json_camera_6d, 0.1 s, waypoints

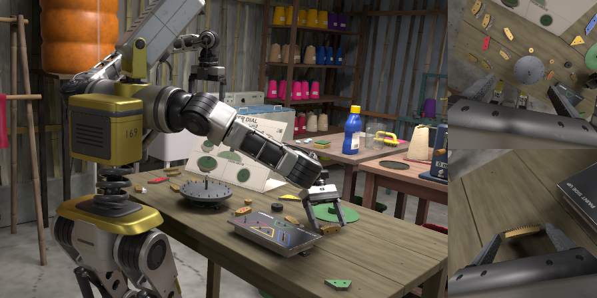R 322 230 1339, 22 88 -41, -91 4 -41, 93. L -62 -169 1535, -6 97 23, 88 16 -46, 110. Base. Camera 534, 6 -97 -22
{"right": {"position": [0.322, 0.230, 1.339], "rotation": [0.342, -0.469, -0.814, -0.913, 0.038, -0.406], "gripper": 0.093}, "left": {"position": [-0.062, -0.169, 1.535], "rotation": [0.481, -0.172, 0.860, 0.875, 0.156, -0.458], "gripper": 0.110}, "base": [0.000, 0.000, 0.000]}

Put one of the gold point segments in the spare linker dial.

{"right": {"position": [0.322, 0.236, 1.341], "rotation": [0.327, -0.522, -0.788, -0.913, 0.040, -0.405], "gripper": 0.093}, "left": {"position": [-0.063, -0.169, 1.535], "rotation": [0.481, -0.171, 0.860, 0.875, 0.156, -0.458], "gripper": 0.110}, "base": [0.000, 0.000, 0.001]}
